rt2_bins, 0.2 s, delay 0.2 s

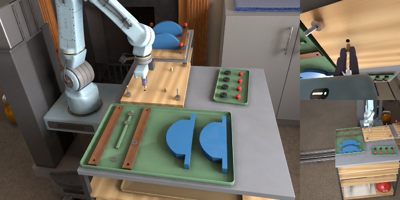R 376 -33 61, 0 -1 -100, -1 100 -1, 8. Base. Camera 638 -971 654, -21 79 -58, 98 21 -6

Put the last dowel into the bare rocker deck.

0 126 128 128 128 128 128 253 128 128 128
